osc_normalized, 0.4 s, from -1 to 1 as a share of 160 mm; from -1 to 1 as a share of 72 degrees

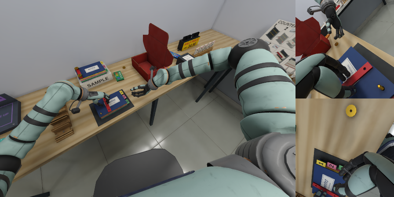R 503 -44 93, 15 98 -11, -2 -11 -99, 18, tips 13 24 105, 18 54 106, 4 54 106. L 485 129 56, 1 -6 -100, -35 94 -6, 21, tips 12 -23 104, 18 -56 106, 3 -57 105. Base. Camera 140 -20 545, 54 -17 -82, -25 -97 4

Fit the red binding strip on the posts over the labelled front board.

[0.000, 0.000, 0.000, 0.000, 0.000, 0.000, 0.56, 0.000, 0.000, 0.000, 0.000, 0.000, 0.000, 0.000, 0.000, 0.000, 0.007, -0.022, 0.077, 0.033, 0.001, 0.004, 0.35, 0.000, 0.007, 0.000, 0.000, -0.006, 0.000, 0.000, -0.006, 0.000, 0.000, 0.000, 0.000]
